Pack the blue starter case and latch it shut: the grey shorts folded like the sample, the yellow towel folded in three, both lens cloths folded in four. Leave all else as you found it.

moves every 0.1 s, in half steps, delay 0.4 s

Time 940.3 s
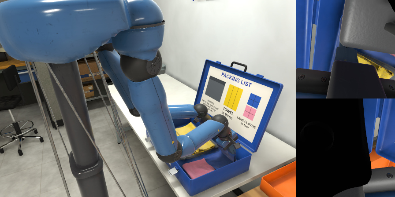C525 R595681461541590516579457543002e509621403 L584680483547588503421544457002e477619486

R485518494497500501500 L484518491499500502500
R485518494497500503500 L484518493497500501500
R486520492 L485520494497500503500
R486522492499498502500 L485522494
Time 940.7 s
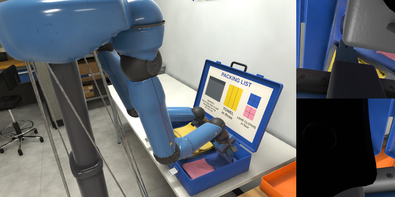C525 R592684460540591514579458544002e507622402 L581683481546589502421542456002e475619486

R488522492497498501500 L488520492497498501500
R490520493 L488520492497498501500
R490520493497500501500 L490522493
R490522493497498503500 L490522493497500501500
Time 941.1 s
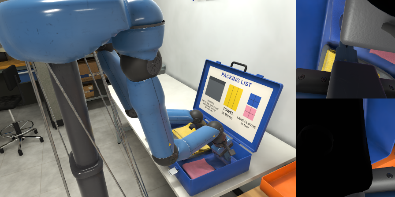C525 R589689458539591513580460545002e506622401 L577687479545589500420540455002e473620486

R491522496 L489522495
R495522498 L491522496497498501500
R495524496497500501500 L493524495
R495522496 L495524496
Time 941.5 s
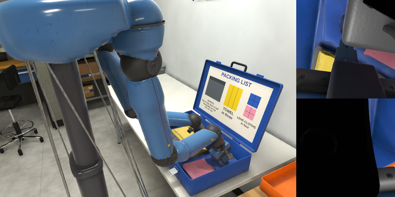C525 R587694456537592511580462547002e505622400 L575693478544590499420538454002e472620485

R495520496 L495520496
R496518498 L497516497
R498512499 L498512499
R498508499 L500508500
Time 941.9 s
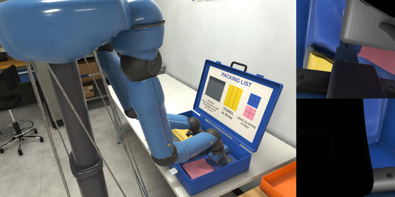C525 R586699456537592510580463548002e505622400 L573698477544590498421538452002e472620485

R500504500 L500504500
hold
hold
hold
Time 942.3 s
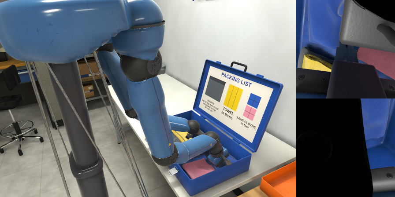C525 R585703455537592510580463547002e505622401 L573701476544590498420538452002e473620485

R498500499500500500510 L498498499500500500510
R498500499500500500506 L498498499500500500505
R498498499
R498498499500500500509 L498498499
R493500497 L493496497500500500497
R488502492500500500511 L488494492500500500511
